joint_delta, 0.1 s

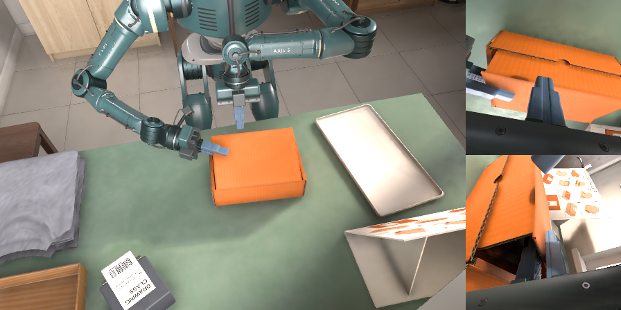R joints 16 49 -38 112 112 -24 39, 455 -86 845, 45 88 -15, 28 2 96, 8. L joints 90 12 -89 109 75 -92 91, 397 -29 885, 26 -2 -96, 9 100 0, 0. Torso joints 305. Base. Camera 1078 -139 1617, -62 8 -78, 18 98 -5

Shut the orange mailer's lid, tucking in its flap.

R500499500499501496496492 L489511531367608481357500 B500500500
